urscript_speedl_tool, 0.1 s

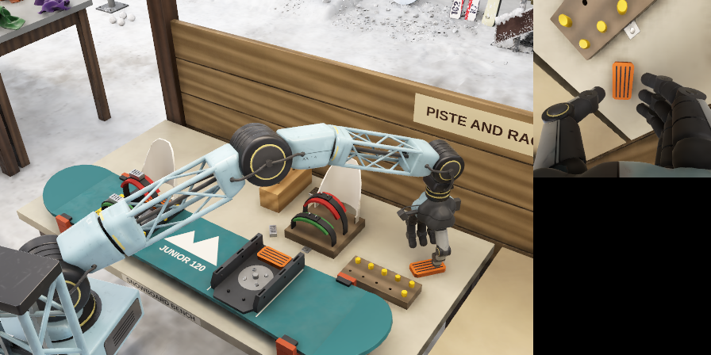R 361 1164 1276, -2 100 -1, -21 0 98, 57, tips 0 -41 176, 30 39 178, 0 39 178, -30 39 178. Base. Camera 1239, -4 58 81, 100 6 0

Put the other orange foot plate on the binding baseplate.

speedl(in_tool([-0.004, -0.002, 0.011, -0.02, -0.01, -0.11]), a=5)
rq_move(158)
set_thumb([0.000, 0.000, 0.000])
set_index([0.000, 0.000, 0.000])
set_middle([0.000, 0.000, 0.000])
set_ring([0.000, 0.000, 0.000])
set_base([0.000, 0.000, 0.00])
